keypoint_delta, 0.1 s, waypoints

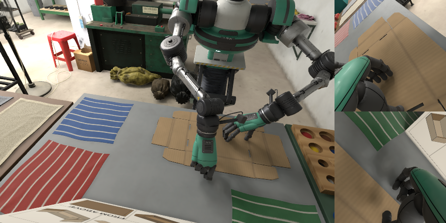R 153 550 370, -2 97 25, 0 25 -97, 28, tips 16 17 107, 16 77 108, 6 44 75, -10 40 67, -21 39 60. L 304 540 501, -1 100 -1, 98 1 -17, 62, tips 15 -8 124, 21 -86 126, 4 -85 125, -12 -86 122, -27 -88 110. Base. Camera 1357, 3 65 76, 100 -5 0

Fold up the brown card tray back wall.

R500502501t500500500i500500500m500500500r500500500l500500499 L500502501504501499495501500t500500500i500500500m500500500r500500500 B500500500
